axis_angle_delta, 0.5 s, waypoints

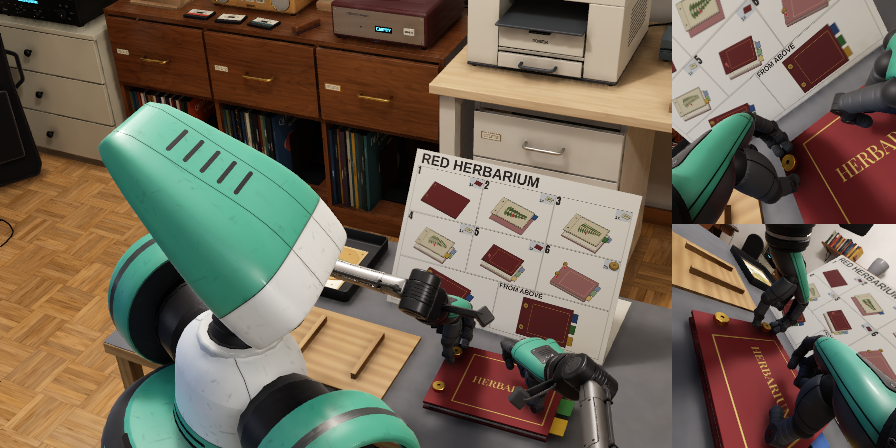R 535 38 29, 7 33 -94, 18 92 34, 34, tips 16 12 109, 16 78 108, 6 44 75, -10 40 66, -22 39 60. L 502 163 35, 1 -1 -100, -88 -47 0, 30, tips 15 -24 125, 24 -69 125, 6 -69 125, -10 -40 66, -21 -39 60. Base. Camera -260 -785 1131, 41 72 -56, 84 -53 -7

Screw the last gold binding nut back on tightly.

right position: -0.1 -0.2 -0.8; rotation: 0.81 0.58 0.07 0.5; gripper: 3.8; thumb: 0.1 -0.5 -0.2; index: 0.0 -0.1 -0.1; middle: 0.0 0.0 0.0; ring: 0.0 0.0 0.0; little: 0.0 0.0 0.0
left position: 0.0 -0.1 -0.1; rotation: 0.04 0.03 -1.00 5.0; gripper: 1.7; thumb: 0.0 -0.4 -0.1; index: 0.0 0.6 0.0; middle: 0.1 0.7 0.0; ring: 0.0 0.0 0.0; little: 0.0 0.0 0.0
base: 0.0 0.0 0.0
